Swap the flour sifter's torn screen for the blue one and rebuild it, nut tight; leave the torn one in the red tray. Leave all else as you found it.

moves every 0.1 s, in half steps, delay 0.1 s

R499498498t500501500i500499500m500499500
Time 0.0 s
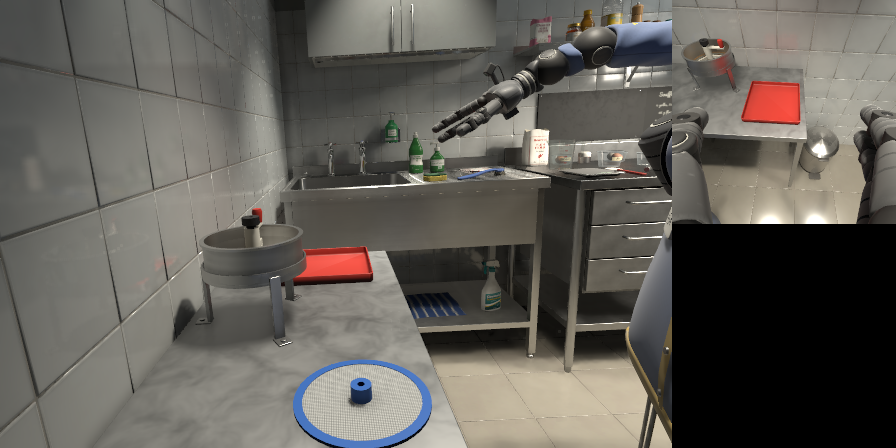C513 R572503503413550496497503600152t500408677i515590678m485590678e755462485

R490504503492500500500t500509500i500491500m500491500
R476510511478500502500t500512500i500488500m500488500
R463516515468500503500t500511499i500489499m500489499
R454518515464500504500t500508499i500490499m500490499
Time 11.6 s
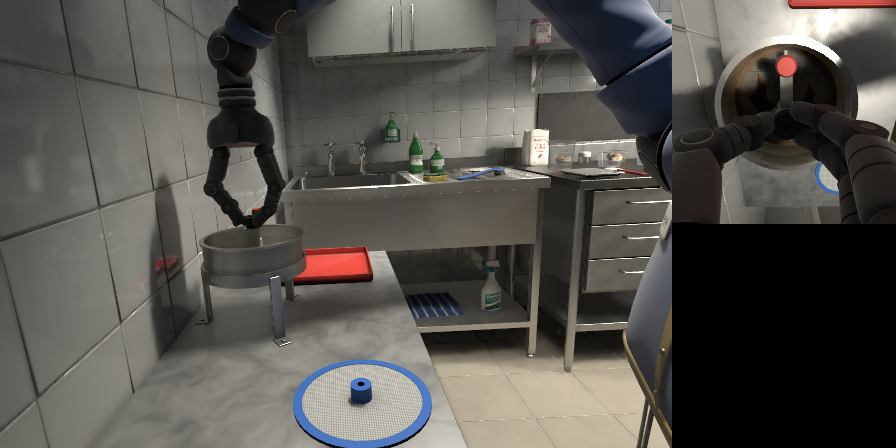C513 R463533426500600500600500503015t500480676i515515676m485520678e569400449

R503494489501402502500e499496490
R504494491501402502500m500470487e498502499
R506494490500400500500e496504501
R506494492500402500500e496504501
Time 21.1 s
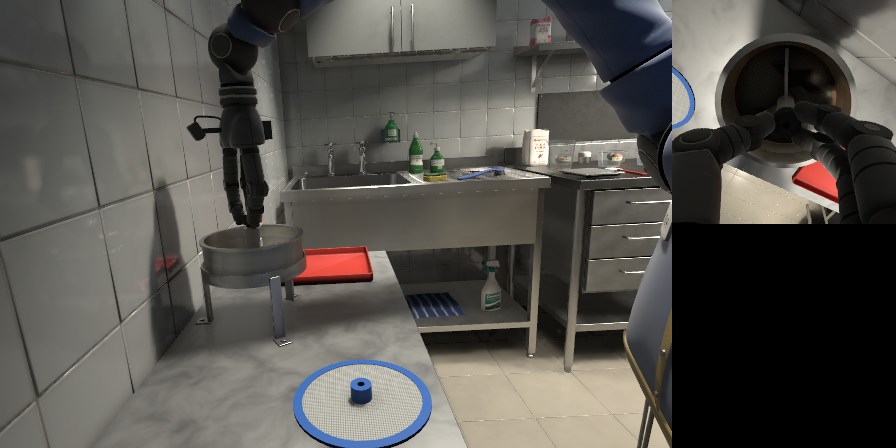C513 R464532424500600500453500589016t500480675i515519677m485519678e571398444

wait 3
R499494498
hold
Rt500513495i500492497m500491496
Rt500515494i500491496m500489496
Rt500517493i500489496m500488495
Rt500508497i500495498m500494498e494504510
Rt500499500i500500501m500500501e494508516
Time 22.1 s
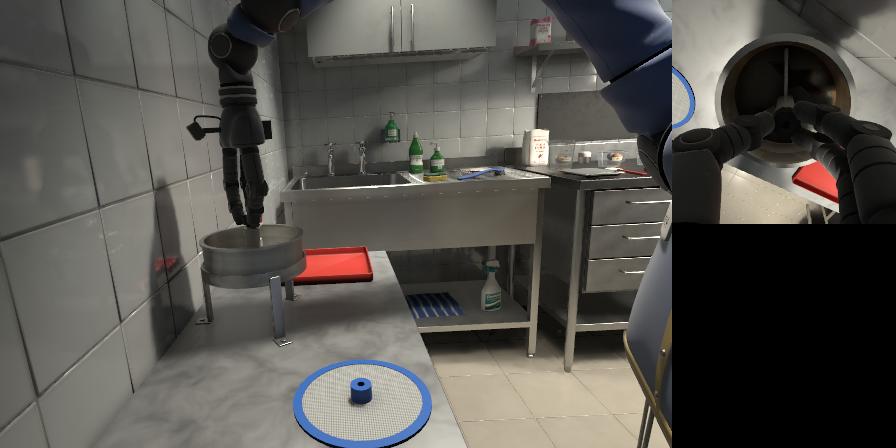C513 R464532424500600500454500589017t500479676i515518678m485519678e571398444

Rt500498500i500502500m500502500e493510519
Rt500497500i500503500m500503500e493510519
R501496498500510500500t500497500i500504500m500504500e488516532
R501498496500532500500t500494500i500508500m500508500e486522539
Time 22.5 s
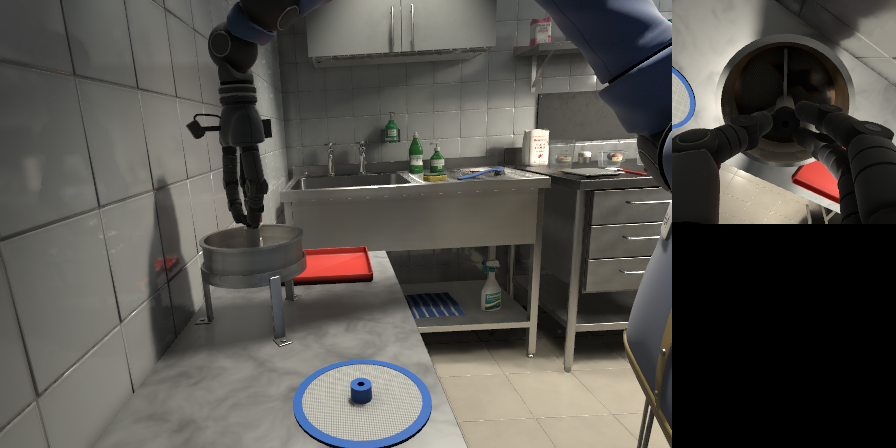C513 R464532424500600500454500589023t500476676i515521678m485522678e570399448

R501500498500560500500
R501498498500586500500
R499498496500600500500m500501500
R499498498500604500500
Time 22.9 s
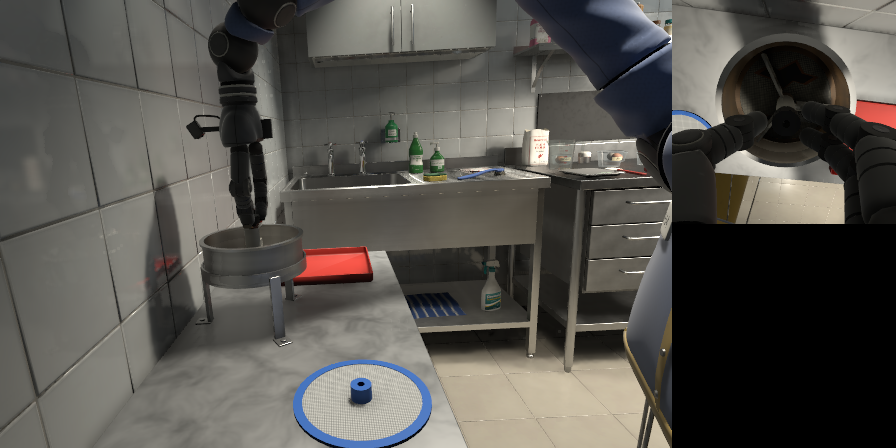C513 R464532424500600500503500600035t500471676i515528678m485529678e568403456

R499498498500606500500
R499496498500606500500e481530535
R499498498500606500500
R501498498500606500500
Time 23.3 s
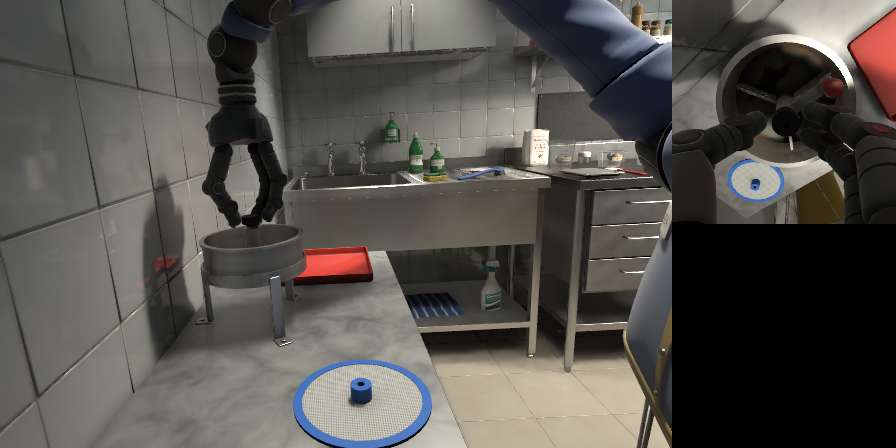C513 R463532425500600500566500575035t500470676i515528678m485528678e565409466

R502500499500604500500
R501498498499602498500e480532524
R499498498500600500500
R501498498500600500500
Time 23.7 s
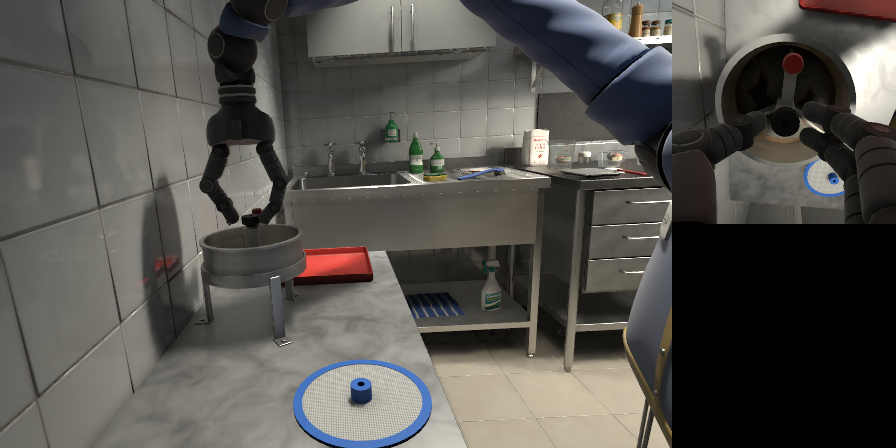C513 R463532425500600499600500497035t500470676i515528678m485528678e562416473

R502498499500600500500e482532524
R502498499500600500500
R503496497500600500500
R503498497499600498500e482530518
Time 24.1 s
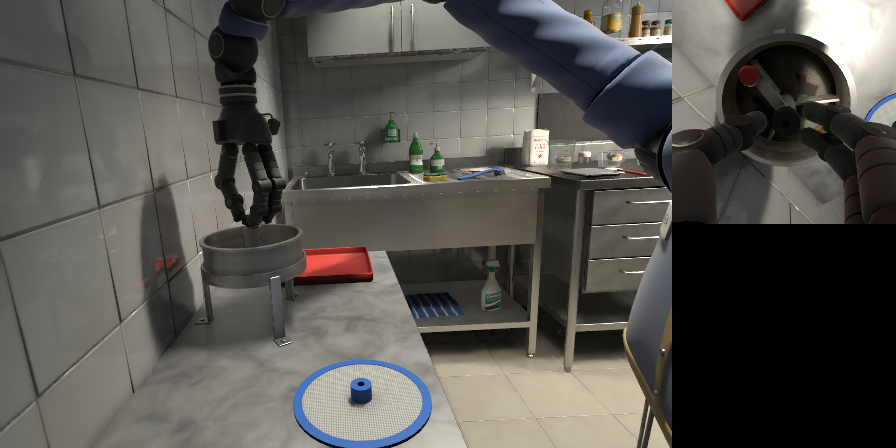C513 R463532425499600500571500430035t500470676i515528678m485528678e559423479

R501498498499602498500
R503498497500600500500
R503498497500600500500e486528516
R503498497500600500500
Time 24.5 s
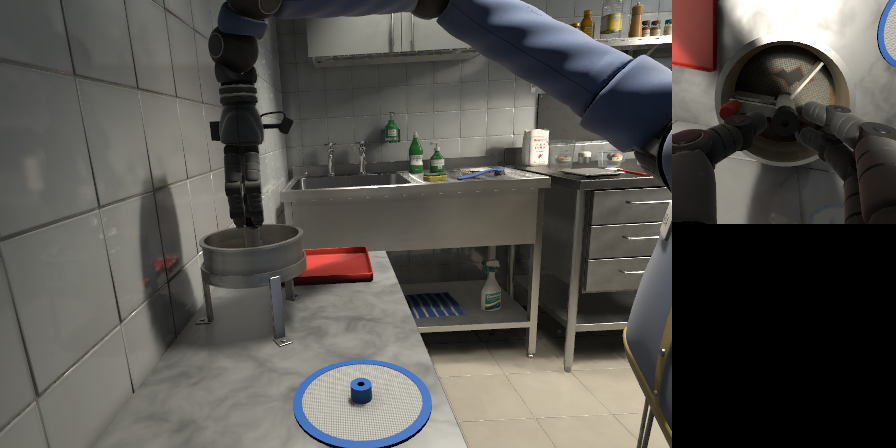C513 R464532425500600500503500400035t500470676i515528678m485528678e556429484

R503498495500598500500
R503498497500596500500e487526512
R501498498500594500500
R501496498500590500500e493512504
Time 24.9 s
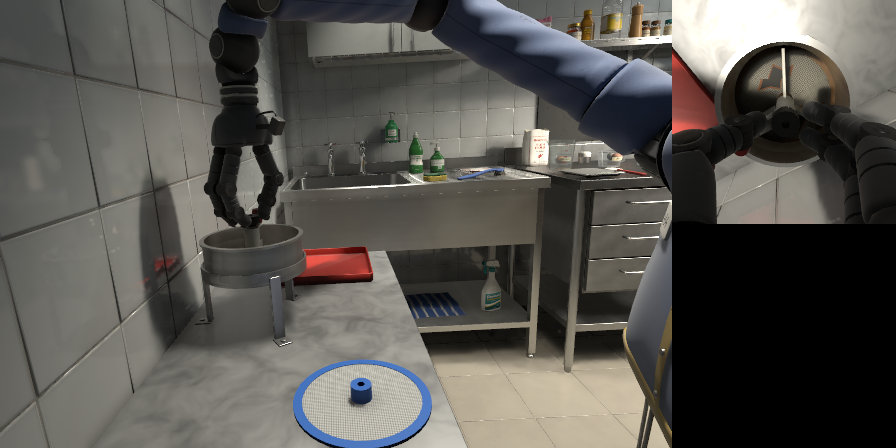C513 R464532425500600500442500418035t500470676i515528678m485528678e554434487

R503498495500590500500e500494494
R503498495500592500500
R503498495500588500500e491516507
R499498498500556500500
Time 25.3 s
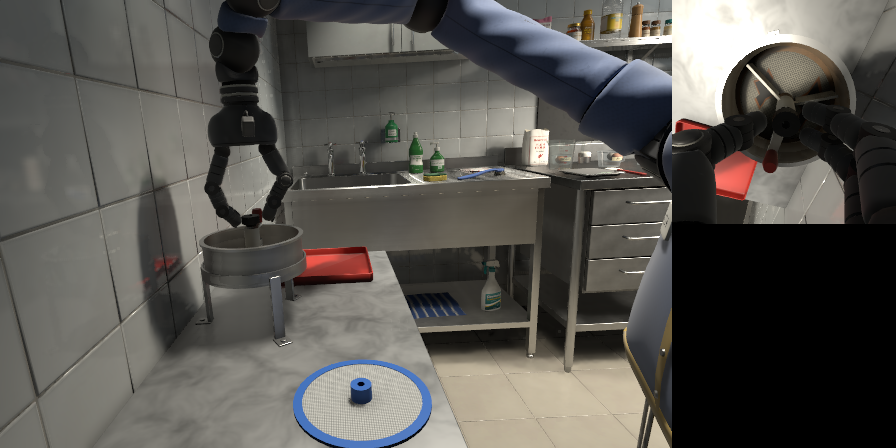C513 R464532425500600500402500481035t500470676i515528678m485528678e554435487

hold
hold
hold
R501498498500500500500
Rt500504500i500496500m500495500
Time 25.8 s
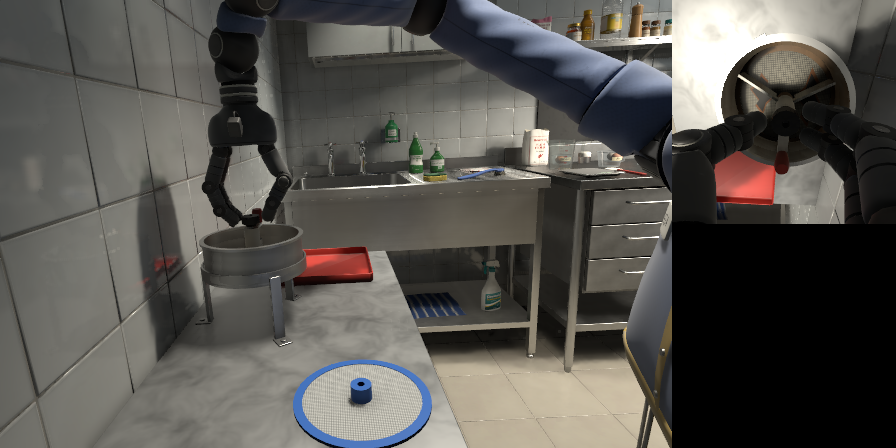C513 R464532425500600500400500498035t500470676i515528678m485528678e553436488

R501498498t500511500i500488500m500487500e501496498
Rt500511500i500488500e506486492
Rt500501500i500499500m500498500e507484490
R501498498500496500500t500505497i500497498m500497497
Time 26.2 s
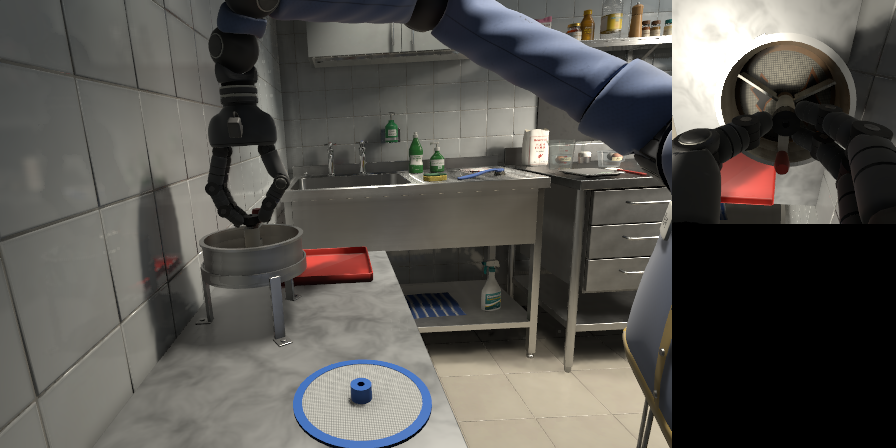C513 R464532425500600500400500498021t500477677i515521679m485520679e554434487

R501498498500478500500t500513494i500491496m500491495
R501496498500456500500t500518492i500487494m500487494
R501496498500430500500t500516493i500488495
R499496498500412500500t500517494i500487496m500487496
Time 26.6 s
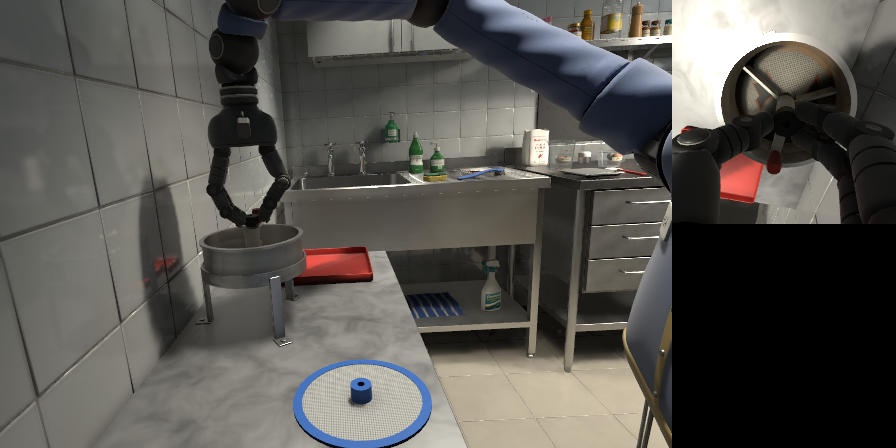C513 R464532425500600500403500475018t500479675i515520677m485519677e555432486

R499494498500404500500e506480486
R499494498501400502500t500517494
R499496498501400502500e510474483
R499496498502400499500
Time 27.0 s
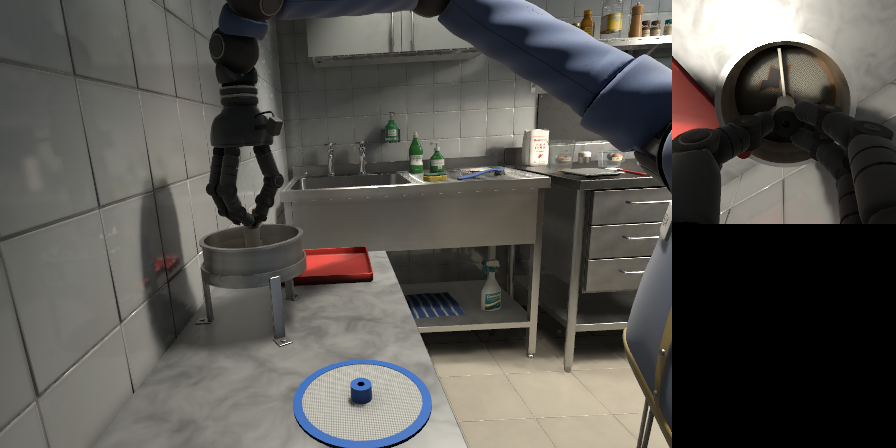C513 R464532425500600500444500417017t500479676i515519677m485518677e557428483

R499496496502400499500
R499496496500400500500e509476479
R499496496500400500500
R501496496500398500500e511474472
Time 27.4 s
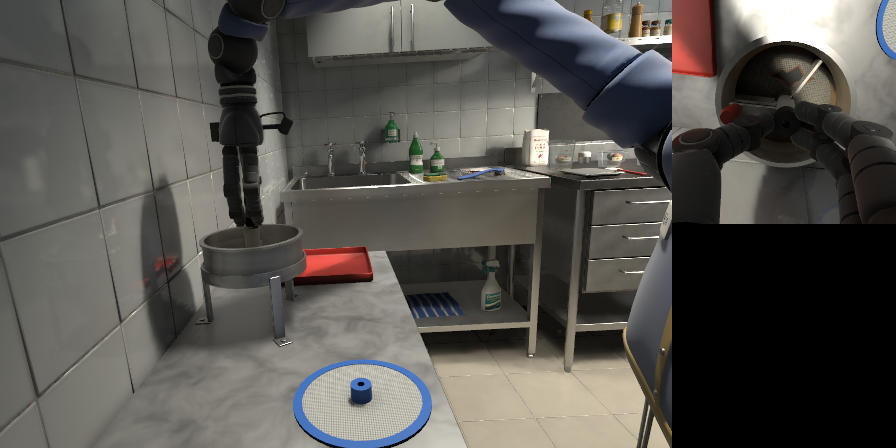C513 R463532425500600500516500401017t500479676i515519678m485518678e559422478

R501496496500398500500
R500496494501398502500
R500496494501396502500e510472468
R500496494500394500500
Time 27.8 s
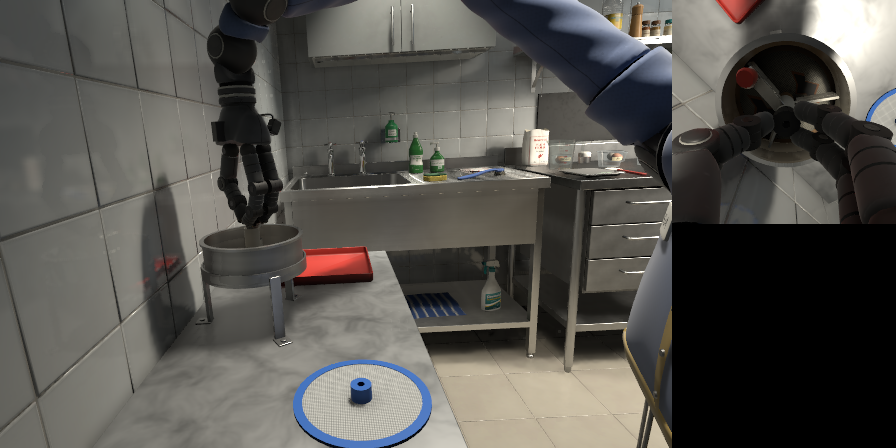C513 R463532425500600500580500439017t500479676i515519678m485518677e562416473

R500496494500394500500
R501496496500394500500e510472464
R503496495501394502500
R502496493501394502500
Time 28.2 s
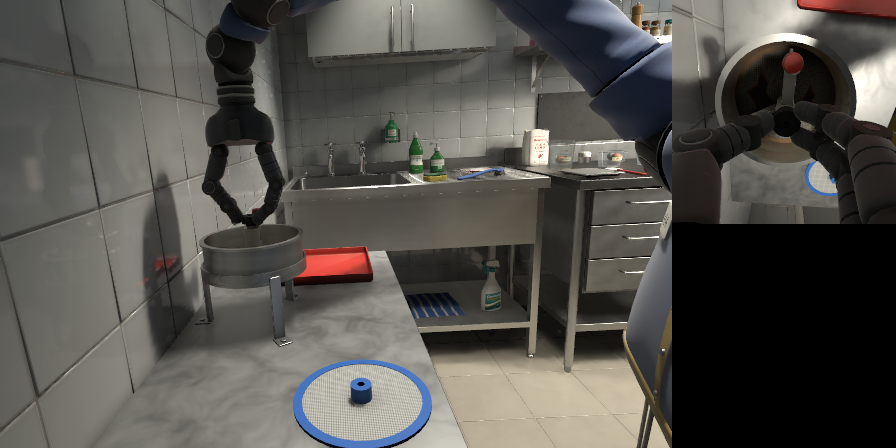C513 R463532425501600500599499515017t500479676i515519678m485518678e565409464

R503496495500396500500e511476457
R503496495500394500500
R503496495501392502500
R503496497501390502500
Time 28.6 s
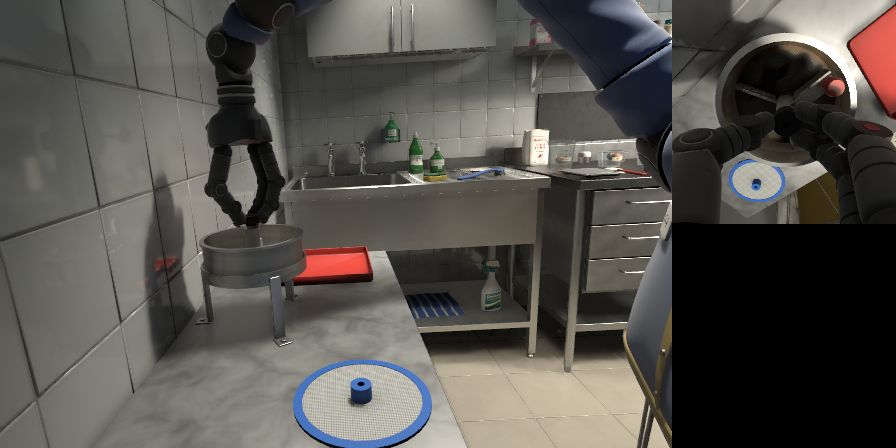C513 R463532424500600500559500581017t500479676i515519678m485519678e568403455

R503496497500392500500
R503496497500396500500
R503496497500400500500e502492477
R503496497500412500500e497500497
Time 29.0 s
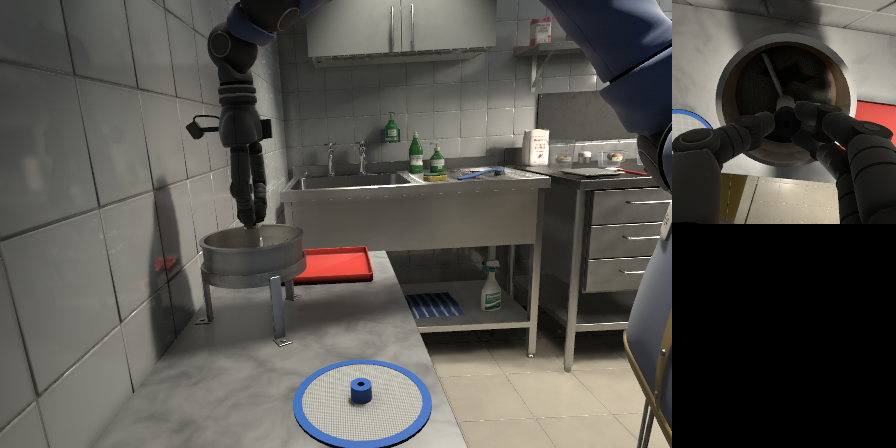C513 R464532424500600500484500599017t500480676i515519678m485519678e571398445

R501496498500448500500
hold
hold
Rt500516493i500488495
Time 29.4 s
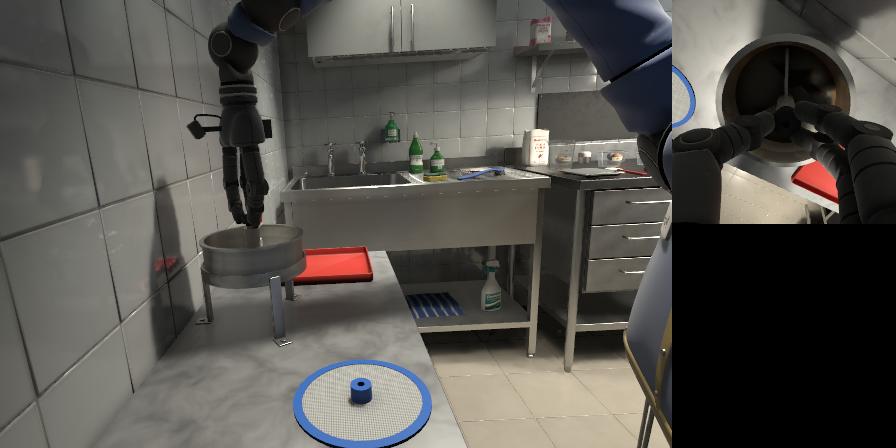C513 R464532424500600500453500588017t500479676i515519678m485519678e571397444

Rt500508497i500494498m500494498e494508514
Rt500499500i500501500m500501500e491512521
Rt500498500i500501500m500501500e491512521
R501498498500502500500t500497500i500502500m500503500e490514524
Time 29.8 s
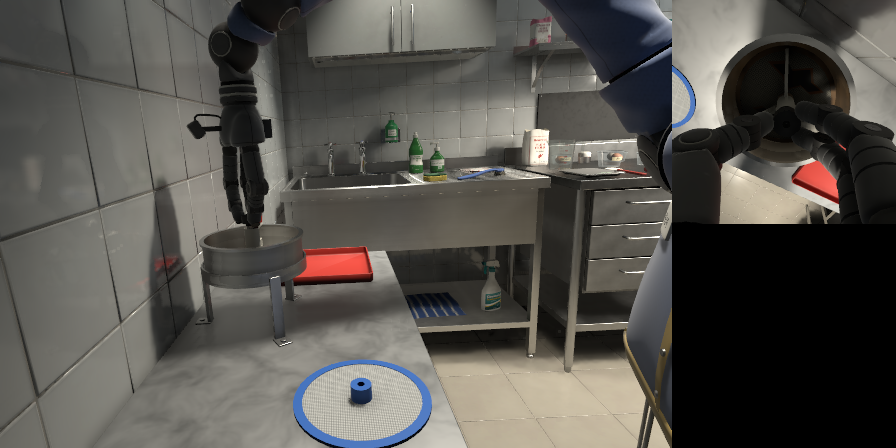C513 R464532424500600500453500588020t500478676i515521678m485520678e571398446

R501498498500522500500t500497500i500503500m500503500e483524544
R501498498500546500500t500494500i500507500m500507500e478536562
R499498498500572500500i500508500m500508500
R499500498500592500500i500505500m500505500
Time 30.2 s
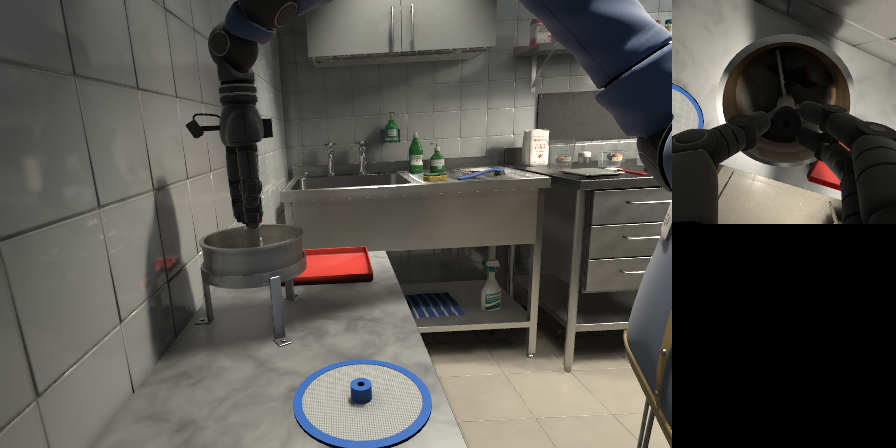C513 R464532424500600499475501597030t500473676i515526678m485525678e569402455

R499498496502600499500t500498500
R501498496502602499500
R499498496500602500500i500499500
R500498500500600500500
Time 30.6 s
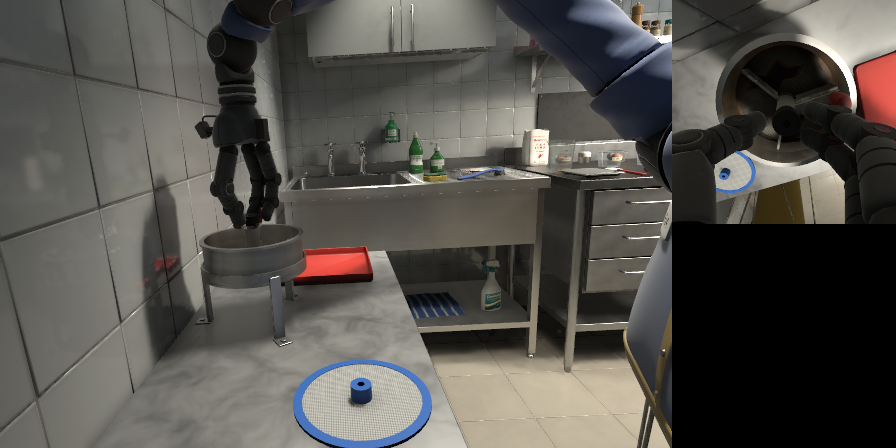C513 R463532424500600500548500588036t500470676i515529678m485529678e565409464

R500498500500602500500
R499498498500602500500
R501498498500602500500e483532528
R501498498500600500500
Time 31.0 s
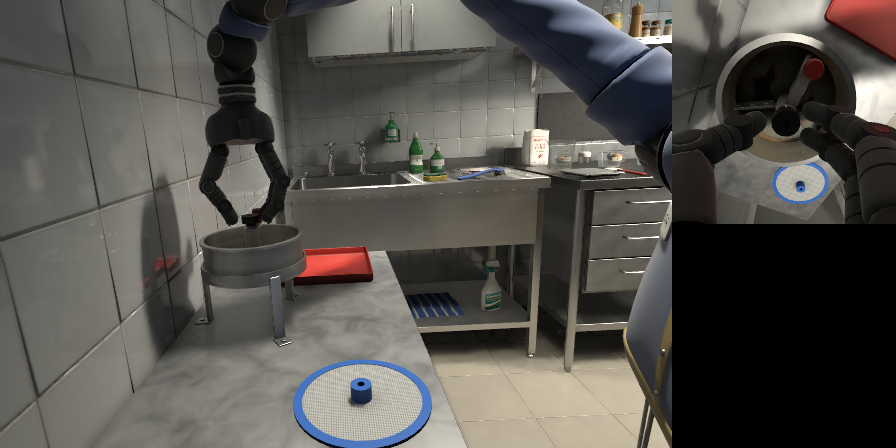C513 R463532425500600500596500530036t500470676i515528678m485529678e562416473

R501498498500602500500
R502498499500602500500e482532524
R500498500500602500500
R501498498500602500500
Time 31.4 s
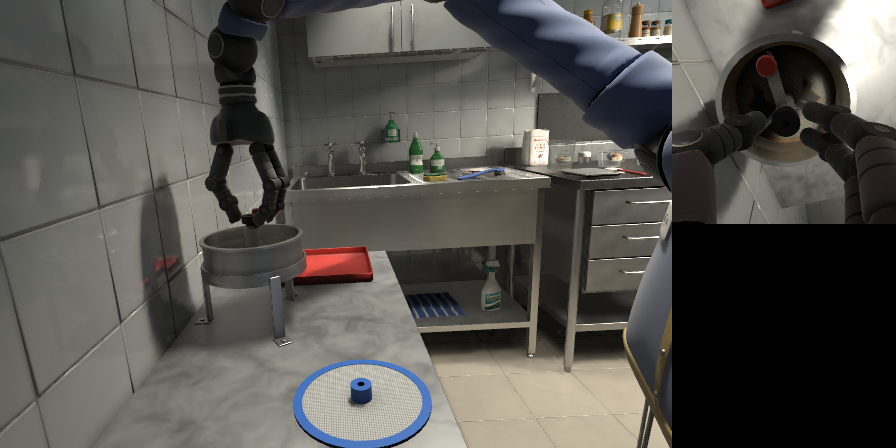C513 R463532425500600500590500456036t500470676i515528678m485529678e559422479

R504500499500600500500e484530517
R504498499499600498500
R503496497500596500500
R501498498500598500500e485526515
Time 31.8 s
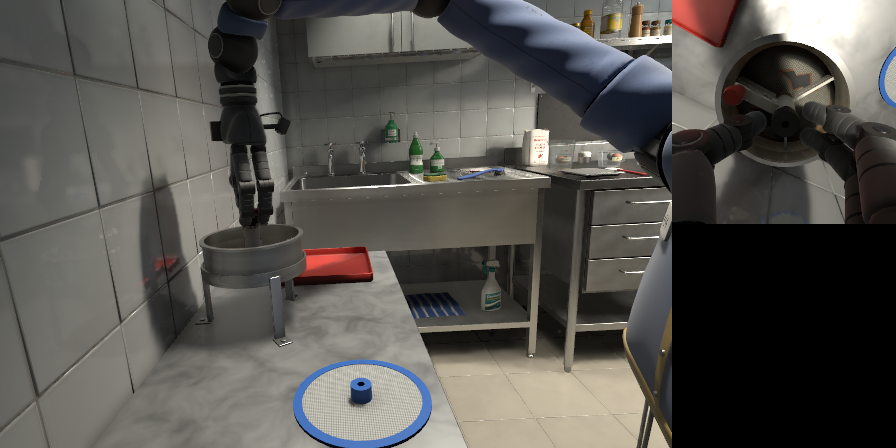C513 R463532425500600500535500406036t500470676i515528678m485529678e557428483

R503498497500598500500
R503496497500596500500
R503500497500592500500e487526512
R501498498500590500500e493512504
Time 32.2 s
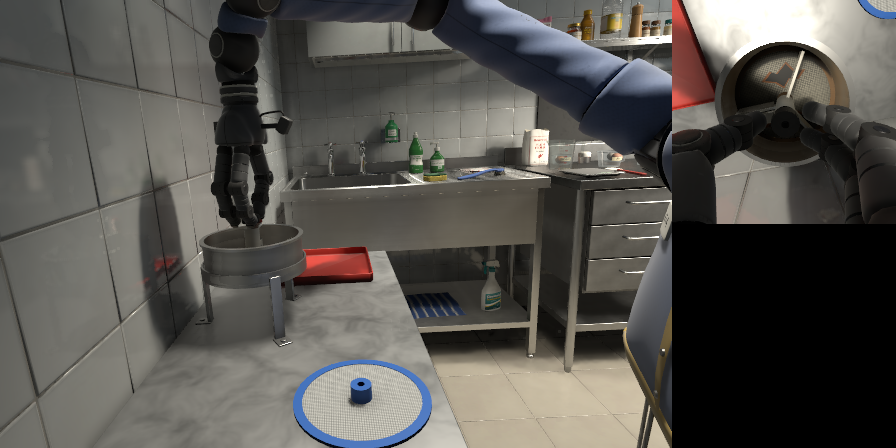C513 R464532425500600500465500407036t500470676i515528678m485529678e554434487

R501498496500588500500e500494494
R503496495500590500500
R503496495500594500500e491516507
R501498498500592500500e498504501
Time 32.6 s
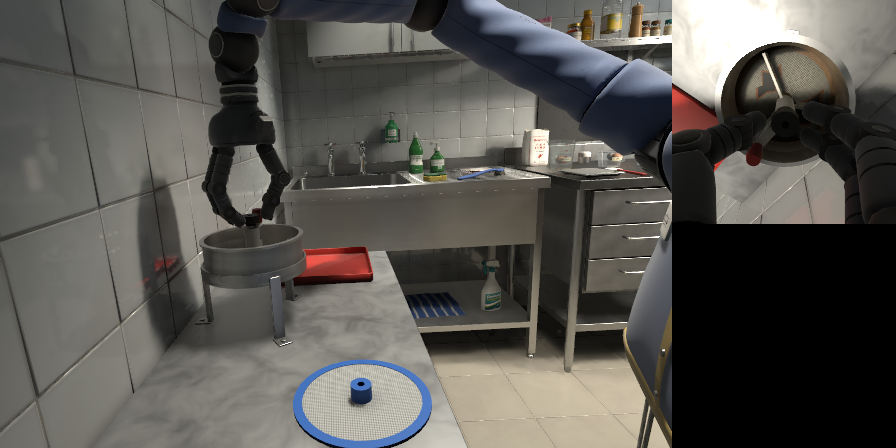C513 R464531425500600500414500450036t500470676i515528678m485529678e554434487

R501500498500584500500e503492495
R503498495500556500500
hold
R499498498500504500500
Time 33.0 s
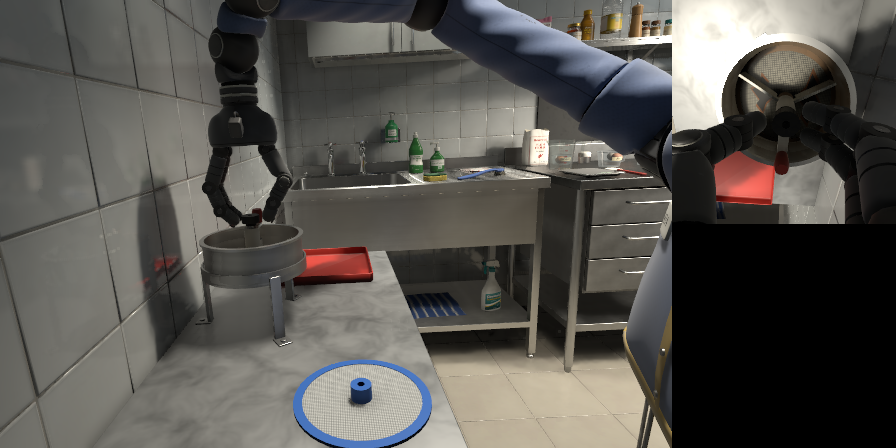C513 R464532425500600500400500498036t500470676i515528678m485529678e554434486

hold
Rt500502500i500498500m500497500
Rt500510500i500489500m500489500e503494497
Rt500511500i500488500m500488500e507486494
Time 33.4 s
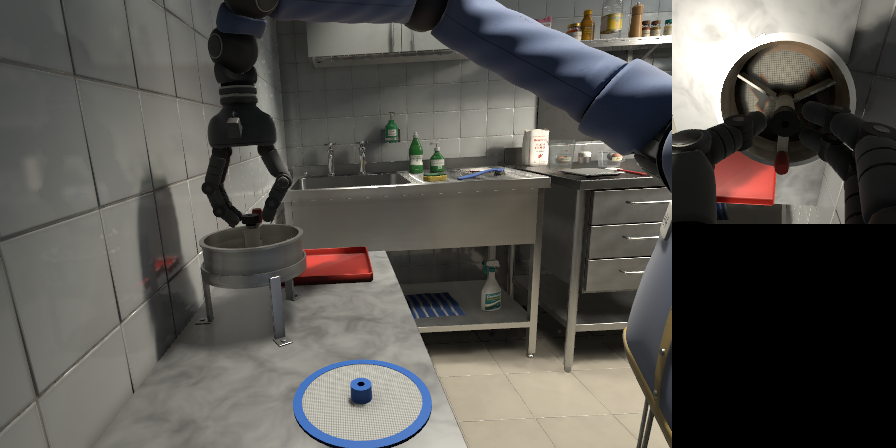C513 R464532425500600500400500499034t500471676i515527678m485527678e554434486

Rt500511500i500489500m500489500e508484491
R501496498500498500500t500502499i500499499m500498499e507484490
R501498498500482500500t500509496i500495497m500494497e503492495
R501498498500460500500t500516492i500489494m500489494
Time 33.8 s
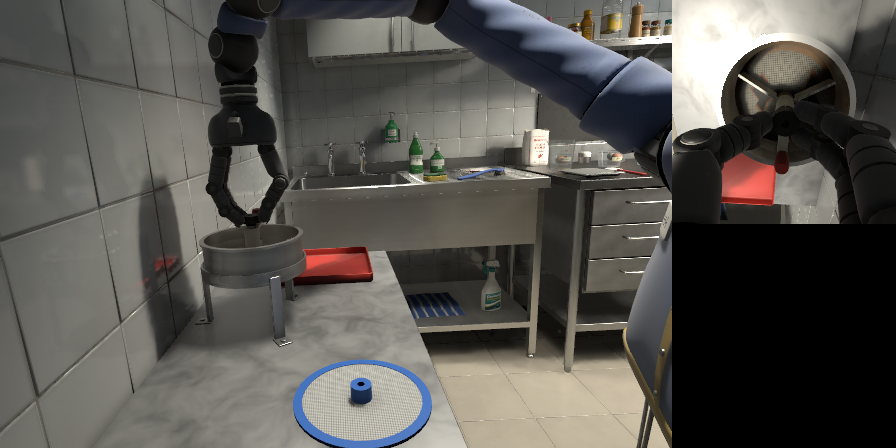C513 R464532425500600500400500496020t500478677i515520678m485519679e555431485

R501496498500434500500t500517493i500488495m500488495
R501496498501412502500t500518492i500486495m500486495e509482487
R499494498501400502500t500518493
R499494498500400500500i500487496
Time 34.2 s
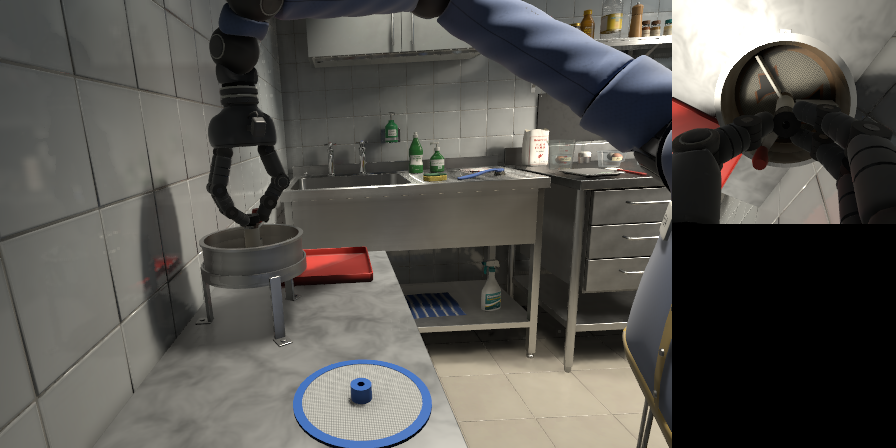C513 R464532425500600500416500445016t500479676i515518677m485518677e557428483

R499494498502400499500e508474477
R499494498502400499500
R499496498500398500500e509472474
R499496498500398500500
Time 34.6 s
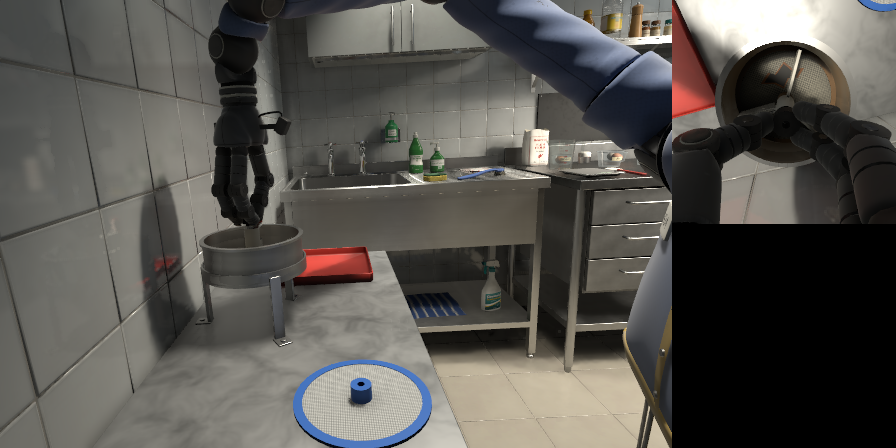C513 R464532425500600500467500406016t500479676i515518677m485518677e559423479

R499494496500400500500
R499496496500400500500e509474473
R501496496501400502500
R501494496501396502500
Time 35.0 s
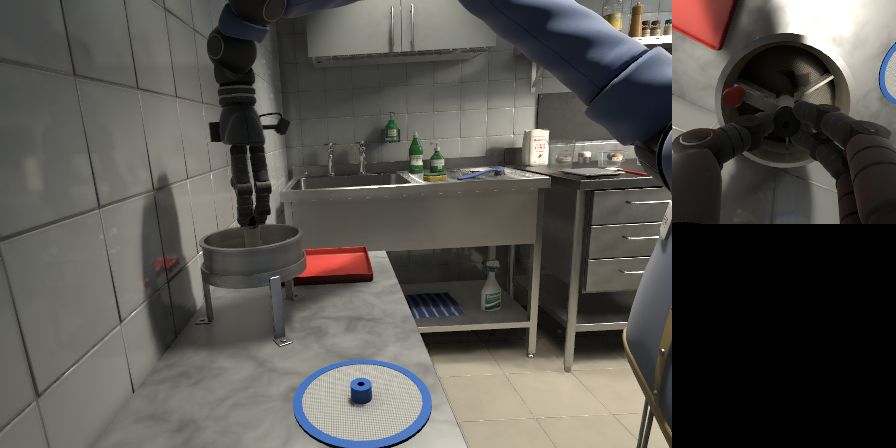C513 R463532425501600500549499413016t500479676i515518678m485518678e562417473

R501496496500394500500e510472462
R501496496502394499500
R500494494502396501500
R501496496501396502500e511476466
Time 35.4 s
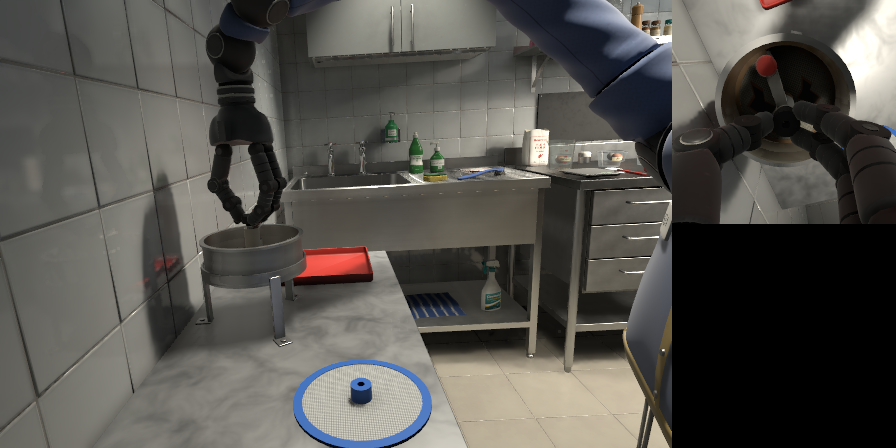C513 R463532425501600500596499473016t500479676i515518678m485518678e565410465

R503494495500394500500
R503494495500396500500
R503494495500394500500e511476457
R503494495500394500500
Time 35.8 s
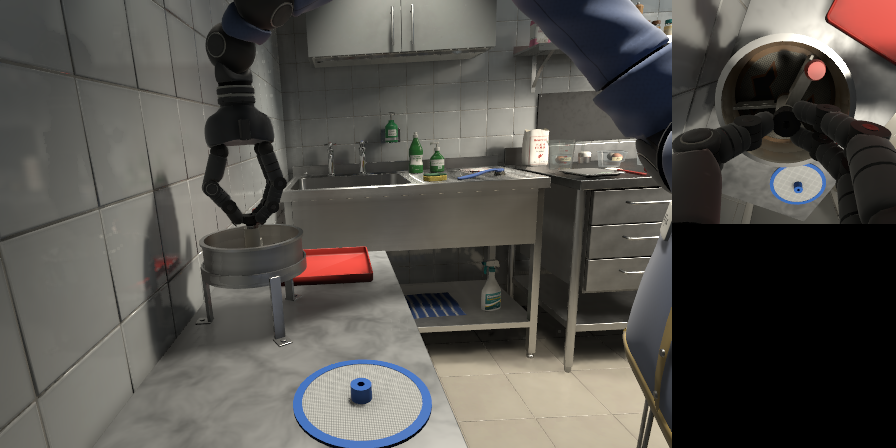C513 R463532425501600500587499549016t500479676i515518678m485518678e567404457

R503494495500390500500
R503494497500392500500
R503494497501398502500
R503496497500404500500e501496489
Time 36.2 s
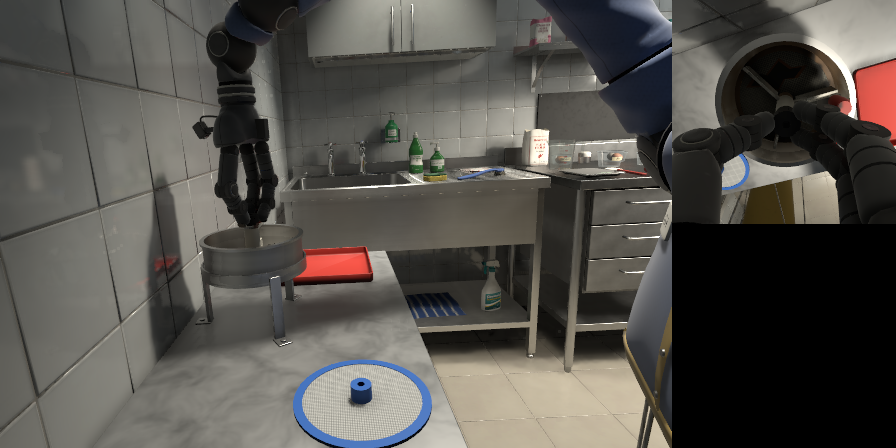C513 R464532424500600500525499597016t500480676i515518678m485518678e570399446

R503494497500404500500e496504507
R501494498500406500500e496504507
R501494498500436500500
hold
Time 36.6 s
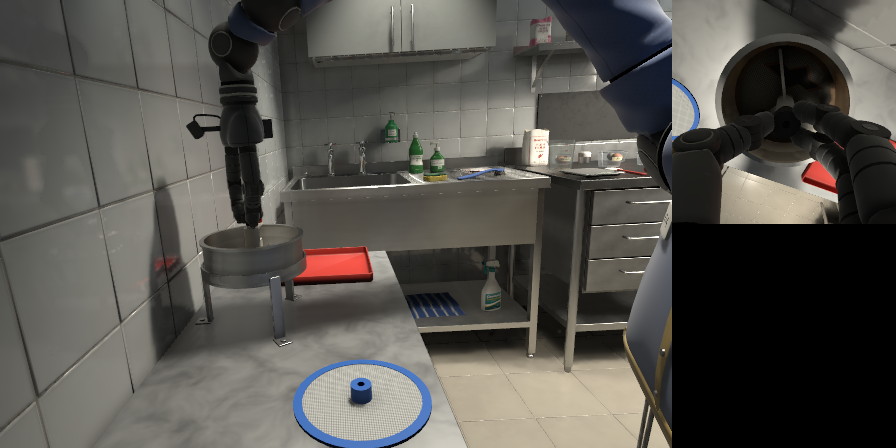C513 R464532424500600500458500591016t500480676i515518678m485518678e571397444

R501496498500496500500
hold
Rt500515494i500488496m500489496
Rt500506498i500495499m500495499e491508513
Rt500499500i500501500m500501500
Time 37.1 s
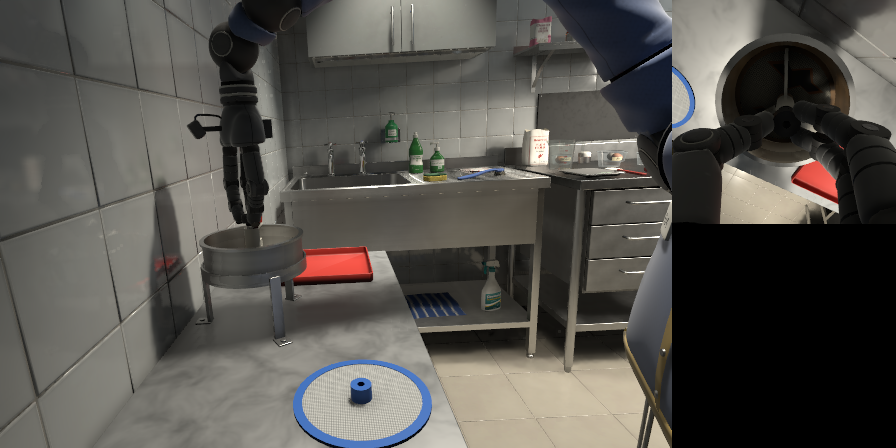C513 R464532424500600500453500588016t500480676i515518678m485518678e571397444

Rt500498500i500502500m500502500e491512519
Rt500497500i500503500m500503500e490516524
R499496498500518500500t500497500i500504500m500504500e486522537
R499498498500542500500t500493500i500508500m500508500
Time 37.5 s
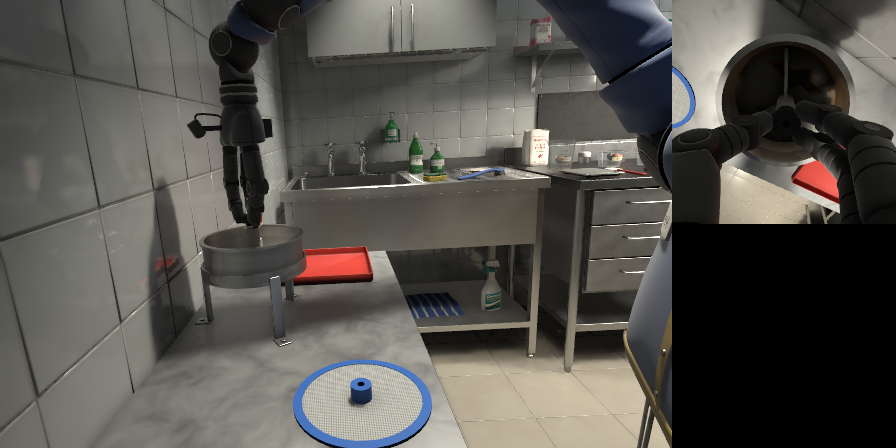C513 R464531424500600500453500589022t500477676i515521678m485521678e571399448

R501498496500568500500
R501498496500592500500t500496500
R499498496500604500500
R499498498500604500500
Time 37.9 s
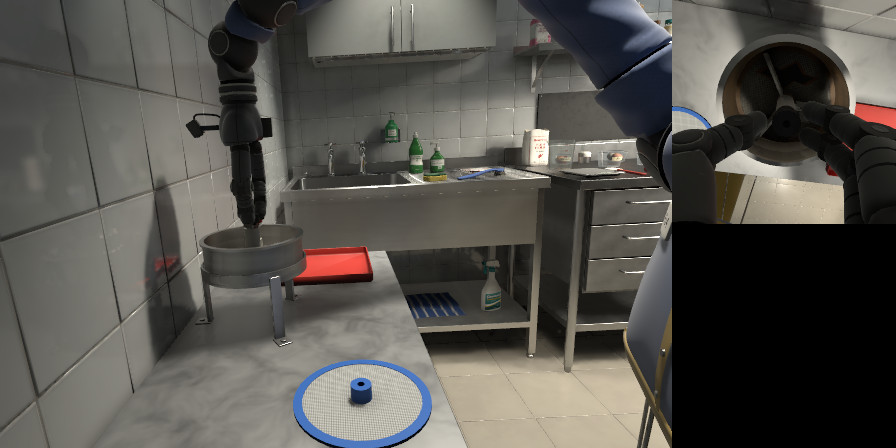C513 R464531424500600500490500600035t500471676i515528678m485528678e568403457

R499500498500606500500
R500498500500606500500e479532537
R499498498500606500500
R501498498500606500500
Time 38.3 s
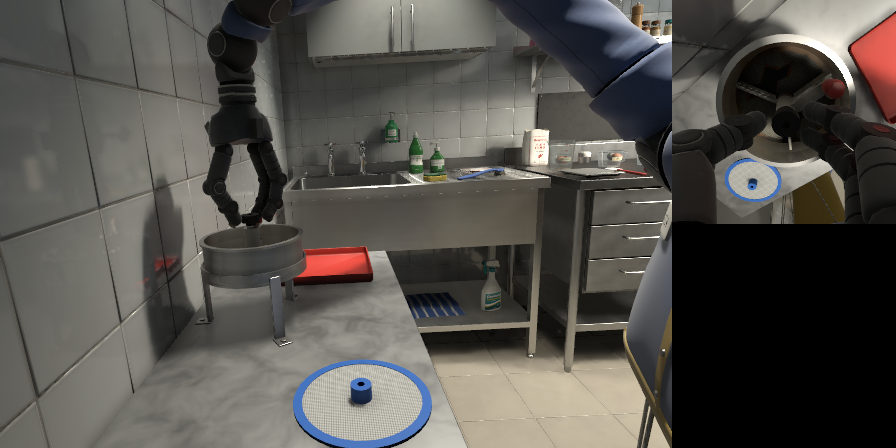C513 R463532425500600500564500577036t500470677i515529678m485529678e565410466

R502498499500604500500e482534530
R502498499500602500500
R501498498500602500500
R501498498500602500500e480532524
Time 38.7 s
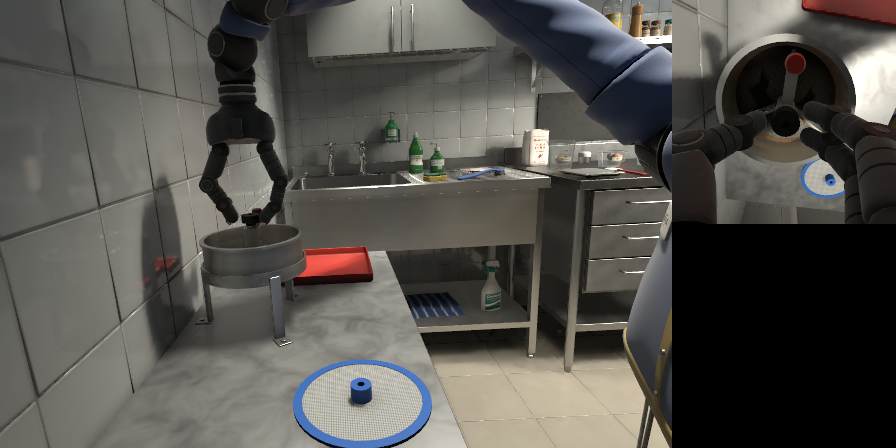C513 R463531425500600500600500500036t500470677i515529678m485529678e562417474

R500498500500600500500
R502498499500602500500
R504498499499600498500e485530521
R503498497500600500500
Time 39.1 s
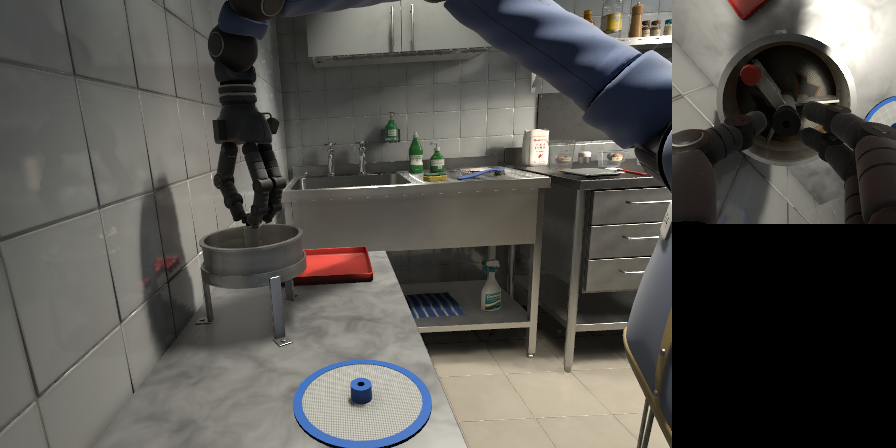C513 R463531425500600500572500430036t500470677i515529678m485529678e559423480

R503496495500600500500
R503498497500598500500e484530517
R502498499500596500500
R503498497500596500500e487526512
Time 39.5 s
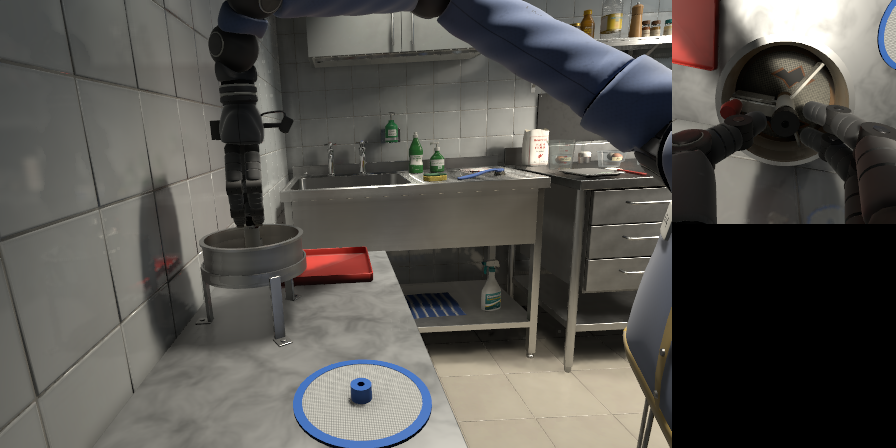C513 R464531425500600500505500400036t500470677i515529678m485529678e556429484

R503498495500596500500
R503498495500596500500e487526512
R501498498500596500500e489522512
R501498498500592500500e499498498
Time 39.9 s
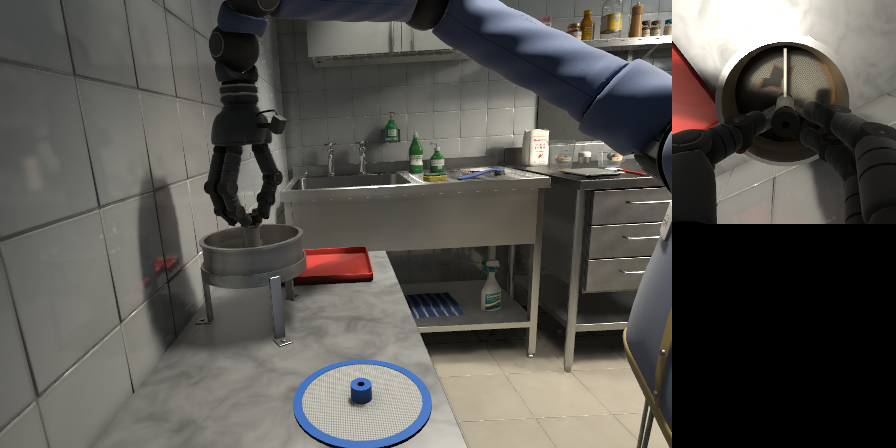C513 R464531425500600500438500422036t500470677i515529678m485529678e554434487

R503498495500592500500e501496496
R502496493500592500500
R501498496498592501500e489522512
R501498498500582500500
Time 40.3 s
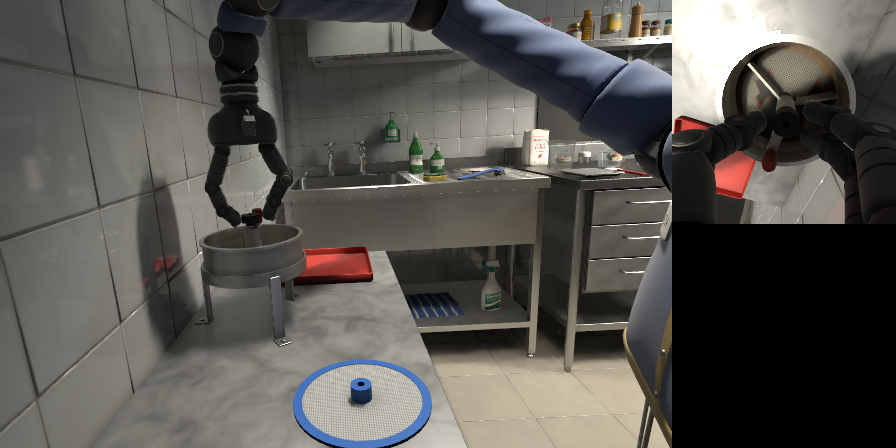C513 R464531425500600500402500479036t500470677i515529678m485529678e554435487

R501498498500548500500
hold
hold
hold
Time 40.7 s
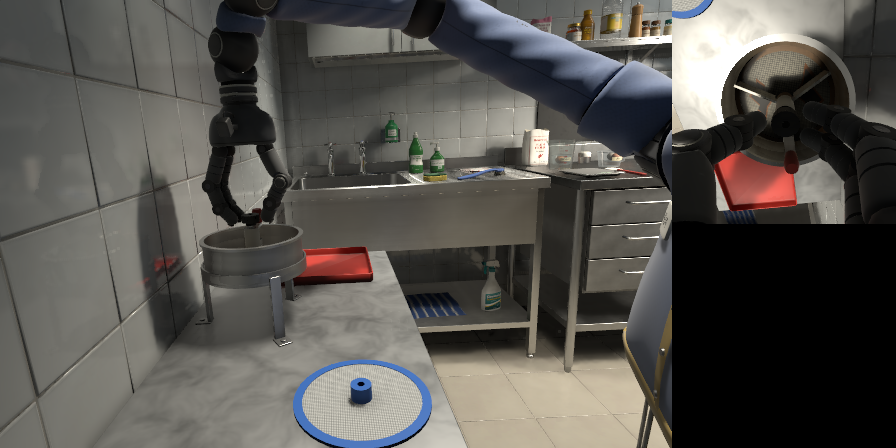C513 R464531425500600500402500518036t500470677i515529678m485529678e553437488

hold
hold
R501500498
hold
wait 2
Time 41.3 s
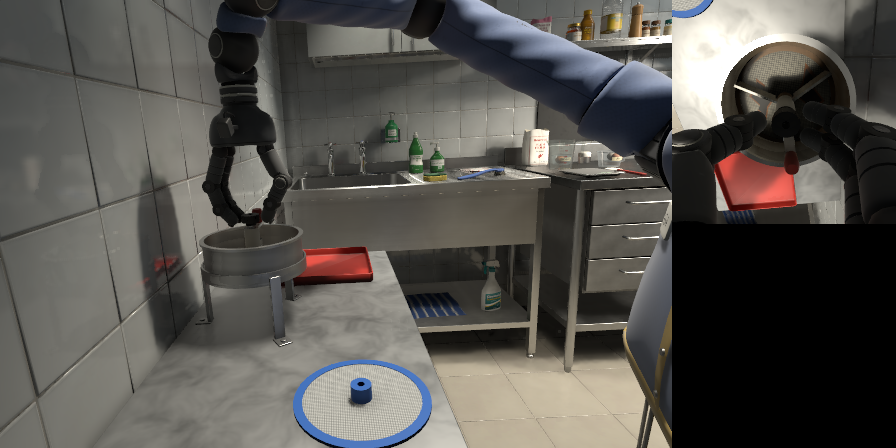C513 R464532425500600500402500518036t500470677i515529678m485529678e553437488

Rt500506500i500493500m500494500e501494496
Rt500512500i500487500m500487500e506486492
Rt500512500i500487500m500487500e508484491
R501498498500496500500t500503499i500497499m500497499
